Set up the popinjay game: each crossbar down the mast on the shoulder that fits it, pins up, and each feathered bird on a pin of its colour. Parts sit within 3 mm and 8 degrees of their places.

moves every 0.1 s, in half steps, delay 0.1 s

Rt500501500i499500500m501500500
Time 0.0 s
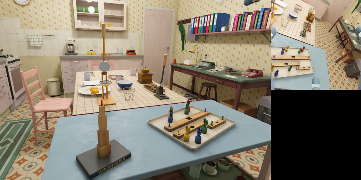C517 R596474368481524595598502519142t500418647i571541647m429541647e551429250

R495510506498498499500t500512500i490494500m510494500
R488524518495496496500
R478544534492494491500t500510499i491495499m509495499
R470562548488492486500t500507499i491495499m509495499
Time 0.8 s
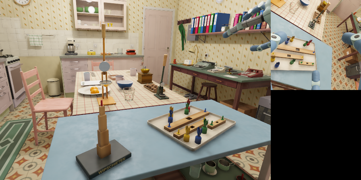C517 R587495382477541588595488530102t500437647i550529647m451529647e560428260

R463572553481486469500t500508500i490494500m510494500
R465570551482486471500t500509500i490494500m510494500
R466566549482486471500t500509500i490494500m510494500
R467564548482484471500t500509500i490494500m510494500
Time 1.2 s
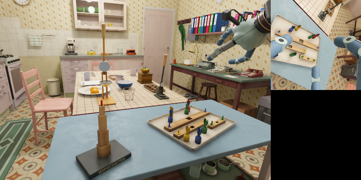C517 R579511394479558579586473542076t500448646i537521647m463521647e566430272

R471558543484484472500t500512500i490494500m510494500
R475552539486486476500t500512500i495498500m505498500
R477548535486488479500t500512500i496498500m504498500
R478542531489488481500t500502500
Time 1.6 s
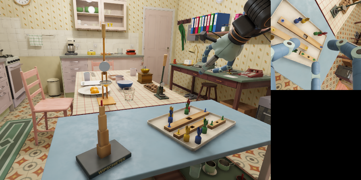C517 R573524403484570569574462555052t500462647i528516647m472516647e567434285

R480538528489490481500t500506498i488493496m512493496
R482538526491490483500t500505500i499499500m501499500
R482538526491490483500t500504501
R482538526490490484500t500501501i503502501m497502501
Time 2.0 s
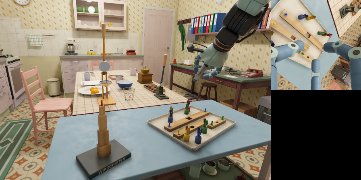C517 R568533409489577562564457564039t500469646i522513646m478513646e566439295

R479540529488488483500t500501500i502501500m498501500
R480544532488486483500i501501500m499501500
R475552534488486480500
R473560540486484479500t500501500
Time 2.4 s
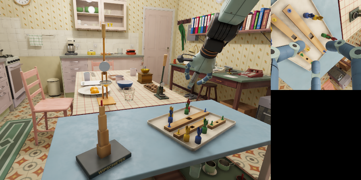C517 R564542415494584554552456574043t500470647i525514646m475514646e565445305

R468566546485482478500
R465576551483480476500
R465578551483482476500
R467576548486484479500
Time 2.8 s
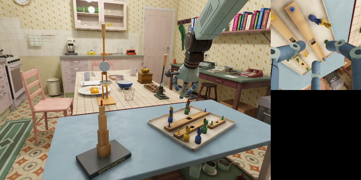C517 R557558425502590543533459585042t500471647i525515646m475515646e561458319

R474564536491488485500
R481552524493490489500
R490530513
R496512505
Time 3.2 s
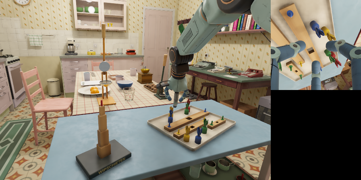C517 R552571432508593536521463590042t500471647i525515646m475515646e556474331

R500502500500500500500
hold
hold
B501498500
B504493500
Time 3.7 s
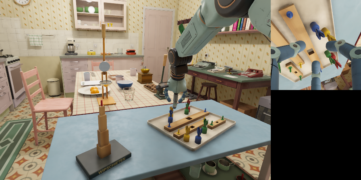C517 R552572432508593536521463590042t500471647i525515646m475515646e556476331

B509486500
B513480500
B516475500
B518470500
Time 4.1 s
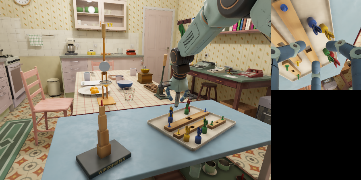C517 R556571437509593537521462590042t500471647i525515646m475515646e560476336

B520467500
B521466500
B522466500
B521468500
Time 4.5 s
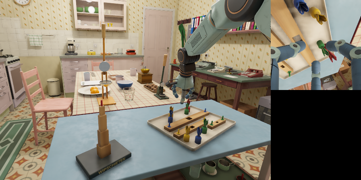C517 R567571449508593537521462590042t500471647i525515646m475515646e570476348

B518471500
B515475500
B511481500
B508487500
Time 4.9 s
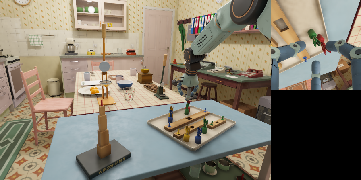C517 R577572461508593536521463590042t500471647i525515646m475515646e581476360

hold
hold
hold
hold
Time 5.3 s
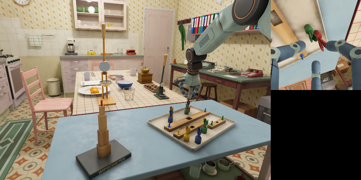C517 R580572464508593536521463590042t500471647i525515646m475515646e583476363

hold
hold
hold
R502516504
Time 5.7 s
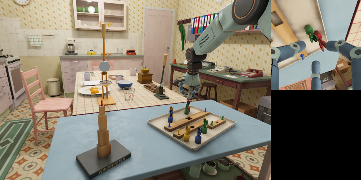C517 R580572464508593537521463590042t500471647i525515646m475515646e583476363

R505534509
R509544515
R508550516
R507554513
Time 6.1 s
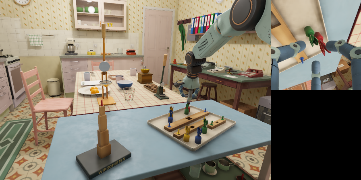C517 R581578465508593536521463590042t500471647i525515646m475515646e583481365

R504558511
R501560508
R501560506t500505500i497498500m503498500
R502550504
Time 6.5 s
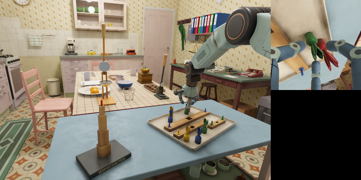C517 R581590468508593536521463590042t500471647i525515646m475515646e584490369

R502536504t500505500i497498500m503498500
R500520503t500505500i497498500m503498500
R500510500t500505500i497498500m503498500
R500504500t500505500i497498500m503498500
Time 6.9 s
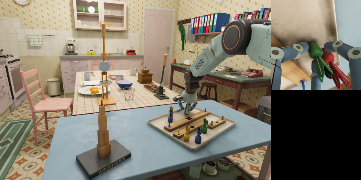C517 R582598469508593536521463590033t500477647i522513646m478513646e584496371

Rt500505500i497498500m504498500
R500502500t500505500i497498500
Rt500505500i496498500m504498500
Rt500503498i496498498m504497498
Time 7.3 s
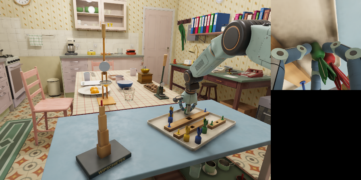C517 R582599469508593537521463590024t500483647i519511646m482511647e584497371

Rt500508495i489493494m511493494
R500498500t500513493i483490490m517489490
R500480500t500514493i482490490m518490490
R497462498497504500500i483491491m517491491
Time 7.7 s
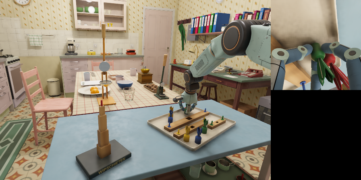C517 R582599469508593536521463590020t500485646i517509645m483509645e584496371

R485448490493514502500m517492491
R471452482489524504500
R459478475488530506500
R455512470486530504500
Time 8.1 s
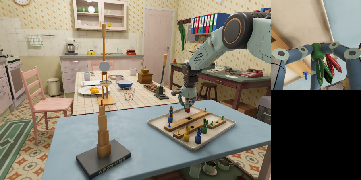C517 R579589467510594531531467589019t500485646i516509645m484509645e582491370

R467534477489522504500
R485540490493512502500
R498528499497506500500
hold
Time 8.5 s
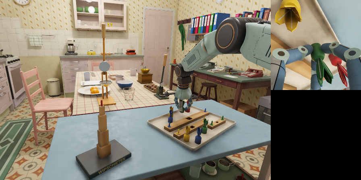C517 R572595462512597522546475585019t500485646i517509645m484509645e578496370

hold
hold
R500502500
R500506500499500502500
R500510500
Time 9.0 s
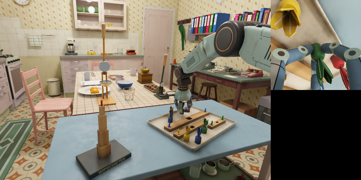C517 R572596462512597522547475585019t500485646i517509645m484509645e578498371

R500510500499500502500
R499508502499500502500
R500508500
R500508500
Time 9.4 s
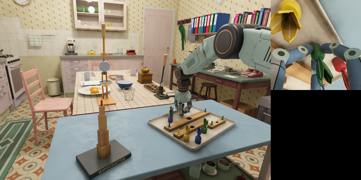C517 R572598462511597521547476585019t500485646i517509645m484509645e578500371

R500506500
R500506500i483492492m518493491
R500508500
R500500500
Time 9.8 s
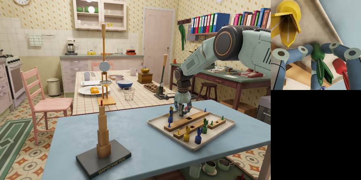C517 R572599462511597521547476585019t500485646i517509645m484509645e578501372

hold
hold
hold
Rt500511494i482491490m517491491
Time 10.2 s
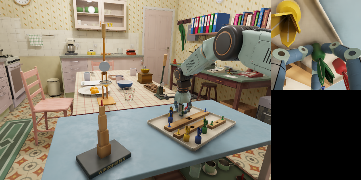C517 R572599462511597521547476585019t500486645i517510646m484510645e578501372

hold
Rt500509495i485493493m514493493
Rt500504498i494497498m506498498
R500498500t500499500i501500500m500501500
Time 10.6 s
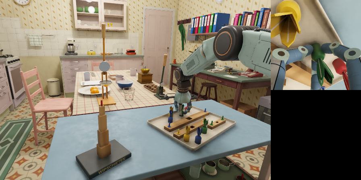C517 R572599462511597521547476585019t500485645i517510645m484510645e578501372

R500496500t500497500i503502500m498502500
R500496500t500496500i504502500m496502500
Rt500486500i510506500m490506500
Ri508505501m491505501
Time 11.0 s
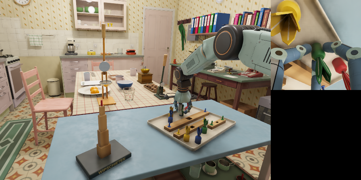C517 R572599462511597521547476585028t500481646i521511646m480512646e578500371

Rt500491501i504503501m495503501
hold
R500498500t500494500i504502500m495502500
R500484500t500485500i512507500m487507500
R501468498
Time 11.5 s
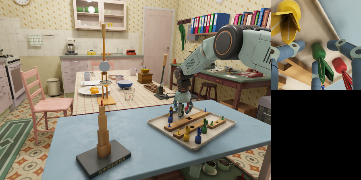C517 R572598462511597521547476585048t500468647i527516647m473516647e578500371

R501454498
R500448500500502500500
R499444502499514504500
R500446500498530509500
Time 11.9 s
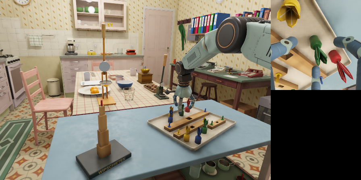C517 R572589462511597521548476585073t500455647i538522647m461522647e578494370

R507454498498546512500
R512464494500554513500
R517476491500556513500
R524482489498558512500
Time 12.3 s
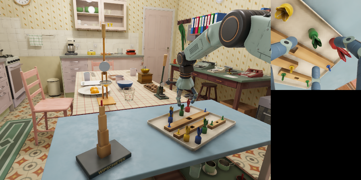C517 R573580461509598517573481566074t500455647i538522647m461523647e580490369

R528490487498558512500
R526496487498558512500
R526498487497558510500
R526500487497558510500
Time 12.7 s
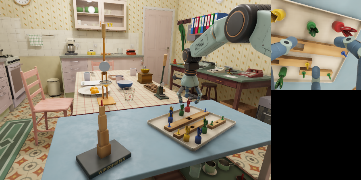C517 R578577458507599513595489528074t500455647i539522647m461523647e583487368

R527502486497560510500
R527506486497558508500
R526510487497558508500
R523512487497558508500
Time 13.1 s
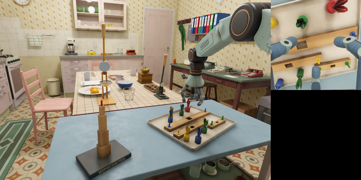C517 R584577455505600508599496484074t500455647i539522647m461523647e586486368

R522518489495558506500
R522524489495558506500
R516528492495556506500
R511530496496552505500
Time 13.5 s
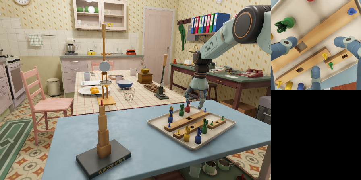C517 R589581452502600503583500444074t500455647i539522647m461523647e590488369

R505532497496542502500
R504528498496530502500
R501516498499516502500
hold
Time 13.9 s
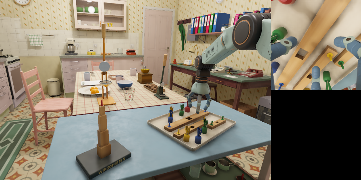C517 R590588451500600500561500420074t500455647i539522647m461523647e591493371

R500500500
hold
Rt500501500i499499500m501499500
R500512503i499500500
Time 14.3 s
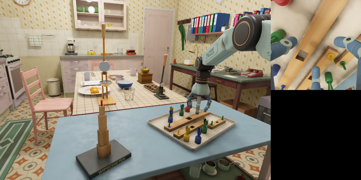C517 R591588451500600500559500419074t500455647i538522647m461523647e591493371

R500526503
R502540501
R502546501
R500542500
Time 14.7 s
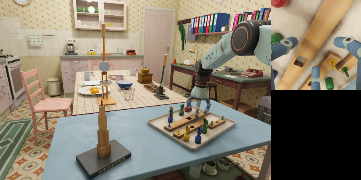C517 R591595452500600500559500419073t500456647i538522647m462522647e591497372

R500532500t500505500i496497500m504498500
R500518500t500512500i490494500m511494500
R500508500t500512500i490494500
Rt500512500i489494500m511494500
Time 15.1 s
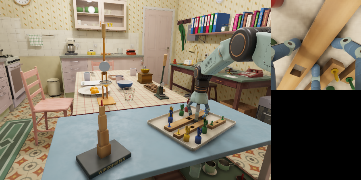C517 R591601452500600500559500419058t500463647i532519647m468518647e591501373

Rt500504499i495497499m504497499
R500502500t500514495i484488493m516489493
Rt500524490i473481485m527482485
Rt500528488i472480483m528480483
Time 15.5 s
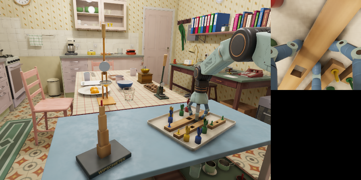C517 R591601452500600500559500419046t500466647i524517646m476517645e591501373

Rt500528487i479481486m520481487
Rt500528488i489481491m511481492
Rt500527488i486483489m514484489
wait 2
R500480500
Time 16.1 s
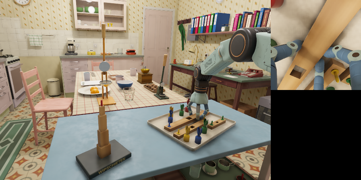C517 R591601452500600500559500419034t500466646i513516642m488516641e591501373

R500460500
R500444500500498500500
R495436496500492500500
R474430484498478499500i490482491m512483490
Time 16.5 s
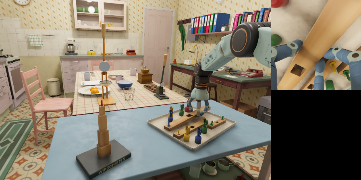C517 R591594452500600500559500419033t500466646i510517641m489516641e591497372

R447430471498462499500
R425440459498452499500
R415450450497446500500
R413458449496442499500
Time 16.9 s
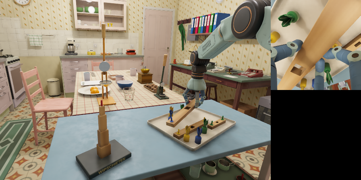C517 R581580446501600500578499437033t500466646i510516641m489516641e586483367

R413460449496438499500i490481491m511482490
R415464450497438500500
R418466453497438500500
R419468454496438499500
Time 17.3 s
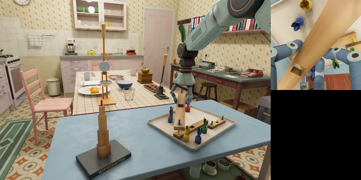C517 R562571435502600499597498478033t500466646i510516641m489516641e577471359

R424470455496438499500t500527489i491480491m511482490
R425472456496438499500
R427470457497438500500
R425472456496438499500
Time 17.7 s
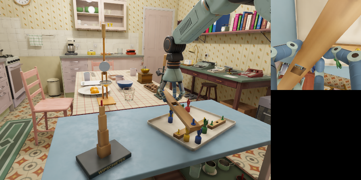C517 R545564425504600499597496524033t500466646i510516641m489516641e569465352

R427472457496438499500
R425472459494438501500
R425470459494438501500i492480492m510481491
R428472458496440499500
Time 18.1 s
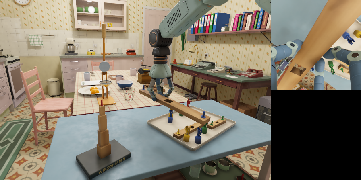C517 R529558416505600498575497566033t500466646i511516641m489516641e563461346

R425472456496438499500
R425470453496438499500
R425470456496440499500
R424470455496438499500
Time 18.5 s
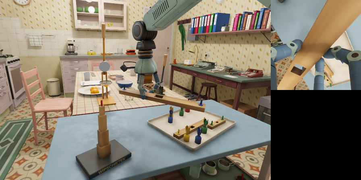C517 R513552406507600498537499593032t500465646i511516641m489515641e556460341

R419470454496438499500
R418468453496438499500
R415468450496438499500i492479491m509481490
R410470446496440499500
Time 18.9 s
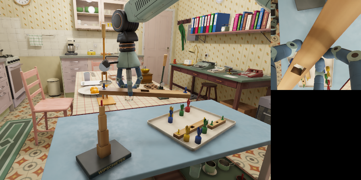C517 R495546396508600499491502600032t500465646i511516641m489515641e549461337

R408472445497442498500
R410478446497448498500
R415484450496456499500i493479492
R437500463496468499500
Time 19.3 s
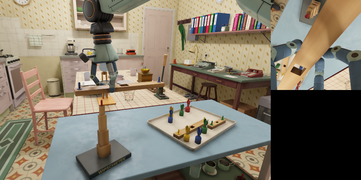C517 R476540385510600500450505586032t500465646i511515641m489515641e538466332

R460512476498478499500
R480510489
Rm508481491
R500500500
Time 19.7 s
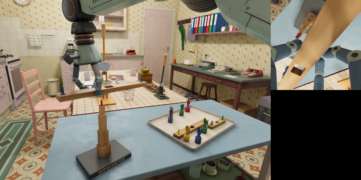C517 R466541379510599500435506576032t500465646i511515641m489515641e531472330

hold
R500500497
R497500485501500498500
R493502467
